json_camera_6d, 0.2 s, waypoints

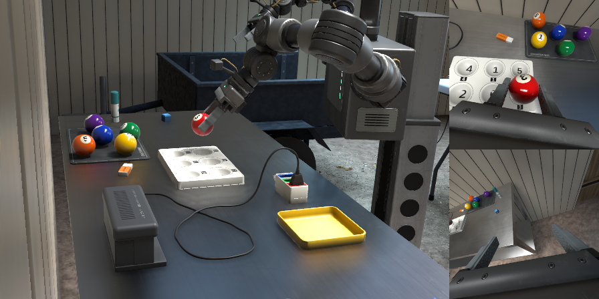R 65 -411 2041, -73 67 -16, -33 -14 93, 110. L -55 -67 1409, -69 71 15, -11 -31 94, 56. Base. Camera 470, 3 -95 -31
{"right": {"position": [0.065, -0.411, 2.041], "rotation": [-0.603, -0.731, -0.319, -0.329, -0.136, 0.934], "gripper": 0.110}, "left": {"position": [-0.055, -0.067, 1.409], "rotation": [-0.716, -0.634, -0.293, -0.113, -0.310, 0.944], "gripper": 0.056}, "base": [0.000, 0.000, 0.000]}

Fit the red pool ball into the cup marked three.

{"right": {"position": [0.065, -0.411, 2.041], "rotation": [-0.603, -0.731, -0.319, -0.329, -0.136, 0.934], "gripper": 0.110}, "left": {"position": [-0.055, -0.038, 1.419], "rotation": [-0.716, -0.634, -0.293, -0.112, -0.309, 0.944], "gripper": 0.046}, "base": [0.000, 0.000, 0.000]}
